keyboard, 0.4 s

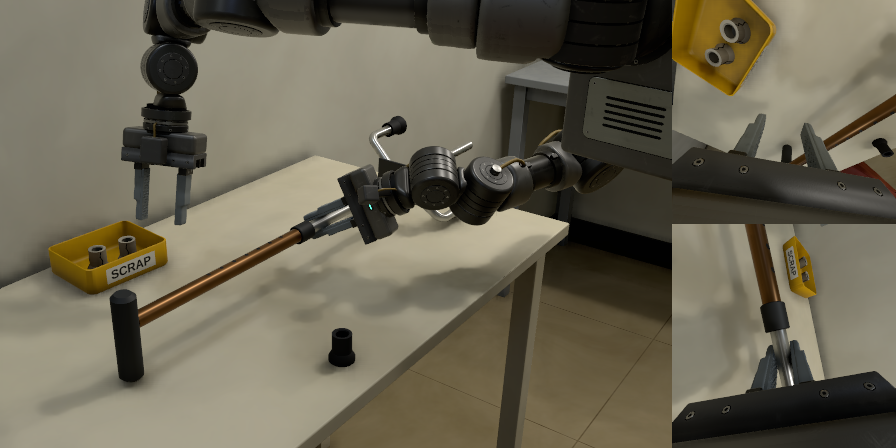R -30 532 1159, -85 47 22, -40 -87 30, 18. L -252 470 1062, -9 97 -23, 97 3 -25, 50. Base. Camera 607, 0 42 91, 100 0 0

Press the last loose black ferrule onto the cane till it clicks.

R> x18 L> d73 f6 s57 k4 q32 l11
